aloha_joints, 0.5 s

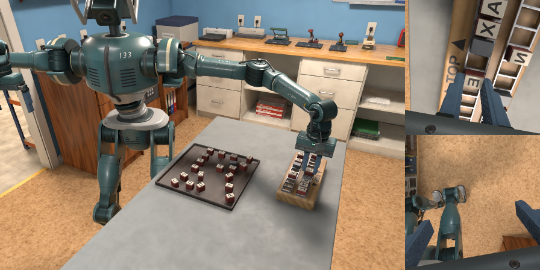R joints 110 85 -84 138 -69 106 -124, 270 -310 1076, 0 0 -100, 0 -100 0, 110. L joints 54 85 -59 55 -90 85 -55, 334 707 921, -1 0 -100, -40 -91 0, 23. Torso joints 402. Base. Camera 1124 431 1488, -86 -8 -50, -9 100 -1
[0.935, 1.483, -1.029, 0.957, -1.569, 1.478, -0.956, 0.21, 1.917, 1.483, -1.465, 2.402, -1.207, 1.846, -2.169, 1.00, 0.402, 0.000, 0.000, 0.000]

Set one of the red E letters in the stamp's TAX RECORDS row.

[0.934, 1.484, -1.029, 0.957, -1.568, 1.477, -0.957, 0.34, 1.917, 1.483, -1.464, 2.402, -1.207, 1.846, -2.169, 1.00, 0.402, 0.000, 0.000, 0.000]
